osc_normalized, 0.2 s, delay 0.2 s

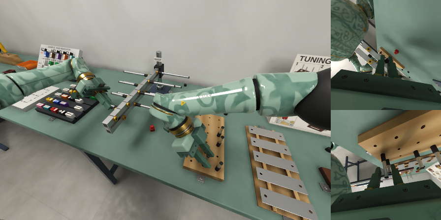R 412 -49 69, -16 -70 -70, 97 -22 0, 28. L 496 345 114, -32 -80 -50, 87 -4 -50, 9. Base. Head 17 43. Camera 212 25 432, 70 22 -68, 29 -96 0

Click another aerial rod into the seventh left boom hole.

[0.000, 0.000, 0.000, 0.000, 0.000, 0.000, 0.49, -0.005, -0.079, 0.003, 0.000, 0.000, 0.000, 1.00, 0.000, 0.000, 0.000, 0.000, 0.000]
